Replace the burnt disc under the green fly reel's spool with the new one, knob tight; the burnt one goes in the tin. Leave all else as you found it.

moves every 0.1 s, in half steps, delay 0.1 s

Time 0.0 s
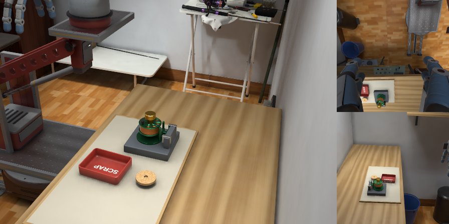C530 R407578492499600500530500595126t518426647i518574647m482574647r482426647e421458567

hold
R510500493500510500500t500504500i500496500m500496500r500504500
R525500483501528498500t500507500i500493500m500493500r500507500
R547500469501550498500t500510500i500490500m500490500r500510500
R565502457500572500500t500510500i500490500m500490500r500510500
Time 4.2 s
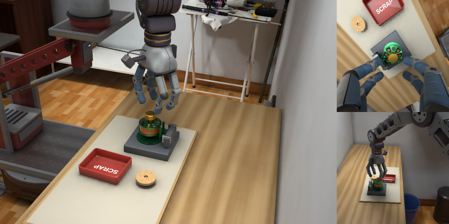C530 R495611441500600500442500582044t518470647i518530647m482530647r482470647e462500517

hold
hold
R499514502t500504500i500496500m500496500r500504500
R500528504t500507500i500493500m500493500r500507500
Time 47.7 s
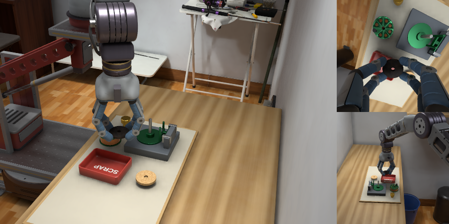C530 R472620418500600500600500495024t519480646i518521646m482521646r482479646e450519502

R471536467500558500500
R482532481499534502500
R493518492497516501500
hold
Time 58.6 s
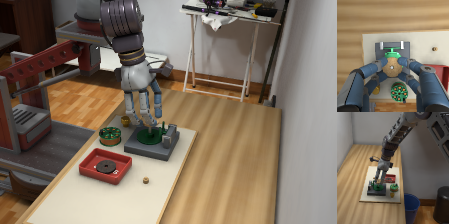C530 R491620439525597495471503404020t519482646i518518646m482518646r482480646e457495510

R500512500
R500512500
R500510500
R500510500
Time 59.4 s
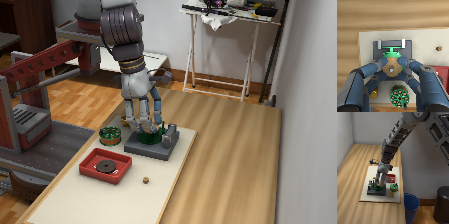C530 R491625439525597495471503404020t519482646i518518646m482518646r482480646e457498508

R500512500
R500510500
R500508500
hold
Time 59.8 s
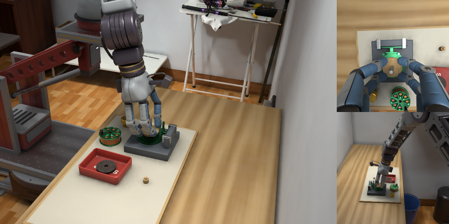C530 R491628439525597495471503404020t519482646i518518646m482518646r482480646e458499507

Rt500506497i500487494m501493498r501512496
hold
Rt500504498i500490496m501495498r501509497
R500500500500498500500t500501500i500496499m500498500r500503500
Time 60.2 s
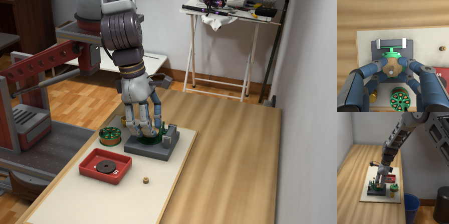C530 R491628439525597495471503404020t519482646i518518646m482518646r482480646e458499507

Rt500500501i500500501m500501500r500499500
Rt500499500i500501500
Rt500499500i500501500m500501500r500499500
Rt500498500i500502500m500501500r500499500
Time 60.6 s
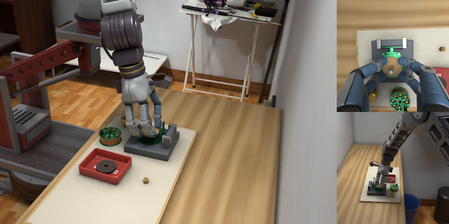C530 R491628439525597495471503404022t519481646i518519646m482519646r482478646e458499507

R500496500t500496500i500504500m500503500r500497500
R500478500t500492500i500508500m500508500r500493500
R500460500499498502500t499490500i500510500m500511500r500490500
R502448501502498507500t499488500i500512500m500513500r500488500
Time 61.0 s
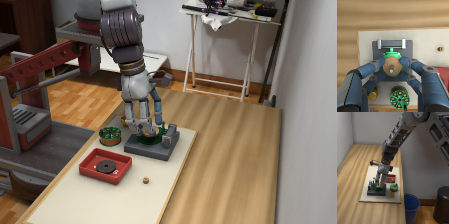C530 R491625439525597495471503404032t519476646i518524646m482524646r482474646e457498508

R500446500503500514500t500488500i500513500m500513500r500488500
R485454500504504517500t500489500i500512500m500512500r500489500
R464470505504506517500r500493500
R436496509504510517500r500497500
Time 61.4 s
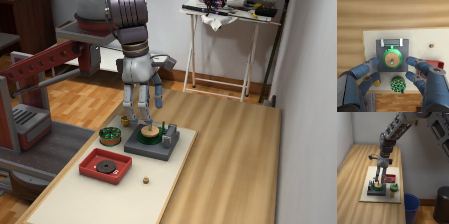C530 R487614439514599497470502405062t518460646i518539646m482539646r482460647e458492512

R418518511504514517500
R414536511504514517500
R425544509504512517500
R450544508504510512500
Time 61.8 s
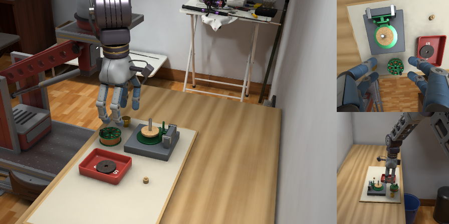C530 R470621442502600499461500408065t518459646i518540646m482541646r482459647e453493511

R473538504
R488522502
hold
R500500500
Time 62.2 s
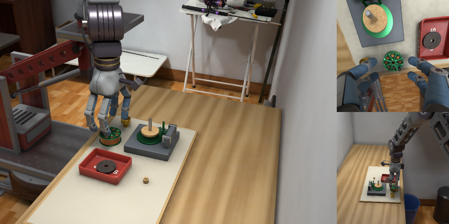C530 R466626442500600500459500409065t518459646i518540646m482541646r482459647e452496508

hold
R500504500t500502500i500498500m500498500r500502500
R500520500t500505500i500495500m500495500r500505500
R500536500
R498542499t500505500i500495500m500495500r500505500
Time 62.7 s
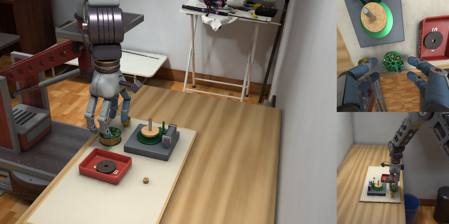C530 R466630442500600500459500409058t518463646i518537646m482538646r482462647e453498507

R499536497t500505500i500495500m500495500r500505500
R500530500t500505500i500495500m500495500r500505500
R500520500t500505500i500495500m500495500r500505500
R500512500t500504500i500496500m500495500r500505500
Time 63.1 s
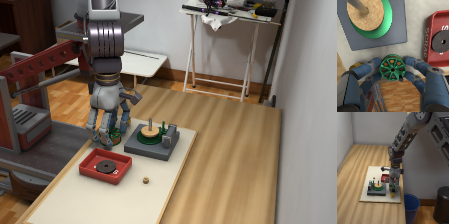C530 R466636442500600500459500409048t518468646i518533646m482533646r482467647e453501504

Rt500504500i500496500m500496500r500505500
Rt500504500i500496500m500496500r500505500
Rt500504500i500496500m500496500r500505500
Rt500504500i500496500m500496500r500505500
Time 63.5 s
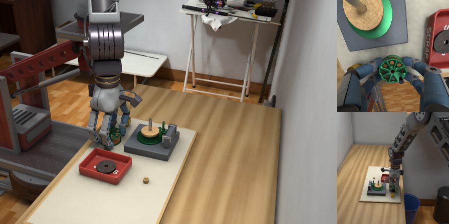C530 R466637442500600500459500409039t518473646i518528646m482528646r482472647e453502504

Rt500504500i500496500m500496500r500505500
Rt500499500i500501500m500501500r500505500
Rt500502499i500496499m500496499r500504499
Rt500506498i500491497m500490497r500508497
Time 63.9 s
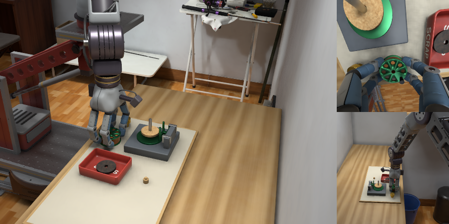C530 R466637442500600500459500409037t518474647i518527647m482528647r482476647e453502504

R500496500t500508498i500488497m500487497r500511496
R500482500t500506499i500490498m500491498r500510497
R504462500
R518442498500498500500r500511497
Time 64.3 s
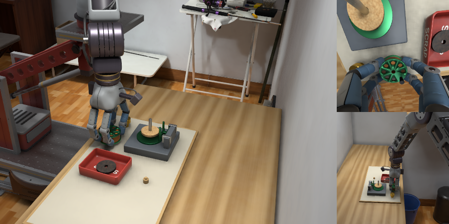C530 R466633442500600500459500409034t519476646i518526646m482526646r482476646e453500505

R536426495500494500500m500491498
R554424493500492500500t500506498i500489497
R566428491500490500500i500488497m500490497r500512496
R574440492500490500500t500507498i500487497m500488497r500513496
